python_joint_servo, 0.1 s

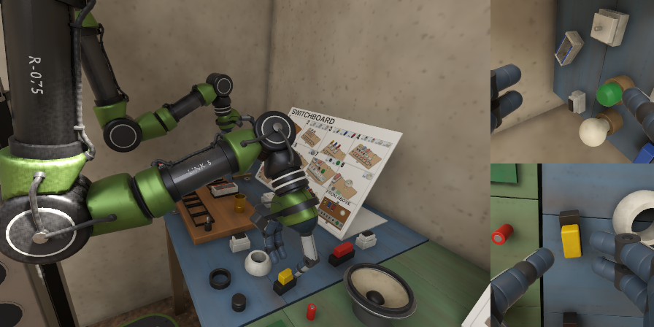R joints 8 -17 127 -39 -97 -112, 345 -325 885, 0 0 -100, -8 100 0, 29, tips 0 -23 146, 12 22 147, -12 23 147. L joints -2 4 115 -3 -109 0, 589 214 965, 77 2 -64, -64 4 -77, 80, tips 0 49 145, 12 -48 147, -12 -48 146. Torso joints 657. Base. Camera 73 -599 1226, 49 79 -36, 85 -52 3
right.servo_j([0.133, -0.300, 2.213, -0.683, -1.698, -1.954])
right.gripper.move(0.029)
right.move_thumb(0.000, -0.023, 0.146)
right.move_index(0.012, 0.022, 0.147)
right.move_middle(-0.012, 0.023, 0.147)
left.servo_j([-0.037, 0.072, 2.012, -0.053, -1.904, -0.001])
left.gripper.move(0.080)
left.move_thumb(0.000, 0.049, 0.145)
left.move_index(0.012, -0.048, 0.147)
left.move_middle(-0.012, -0.048, 0.146)
torso.move(0.657)
base.move(0.000, 0.000, 0.000)

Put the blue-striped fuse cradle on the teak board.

right.servo_j([0.133, -0.299, 2.211, -0.683, -1.698, -1.954])
right.move_thumb(0.000, -0.024, 0.145)
right.move_index(0.012, 0.023, 0.147)
right.move_middle(-0.012, 0.022, 0.146)
left.servo_j([-0.070, 0.133, 1.948, -0.268, -1.920, -0.336])
